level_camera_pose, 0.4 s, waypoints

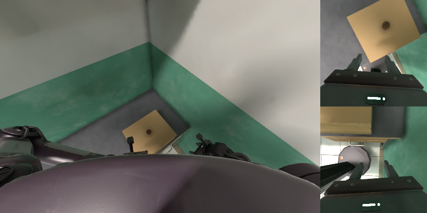R 217 709 130, -24 94 24, 71 0 70, 61. L -114 623 89, -3 93 36, 100 0 9, 69. Base. Head 0 58. Camera 856, 0 85 53, 100 0 0
R554677282476594524571500570061 L471656272497593536600500509069 B500500500 E500500

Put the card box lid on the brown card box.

done
